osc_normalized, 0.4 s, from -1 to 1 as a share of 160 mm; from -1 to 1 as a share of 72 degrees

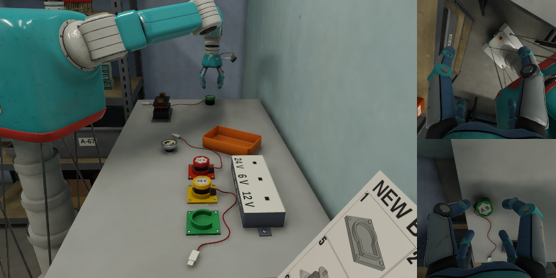R 599 -356 91, 0 0 -100, -91 40 0, 74, tips 0 -44 123, 44 0 123, 0 43 123, -43 0 123. L 276 88 254, 0 0 -100, 0 -100 0, 126, tips 0 73 123, 73 0 123, 0 -73 123, -73 0 123. Base. Camera -575 -772 441, 84 31 -44, 35 -94 1

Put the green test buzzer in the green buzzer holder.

[0.012, 0.037, -0.266, 0.000, 0.000, 0.000, 0.06, 0.000, 0.054, 0.000, -0.051, 0.000, 0.001, 0.000, -0.056, 0.002, 0.050, 0.000, 0.001, 0.000, 0.000, 0.000, 0.000, 0.000, 0.000, -1.00, 0.000, 0.000, 0.000, 0.000, 0.000, 0.000, 0.000, 0.000, 0.000, 0.000, 0.000, 0.000, 0.000, 0.000, 0.000]
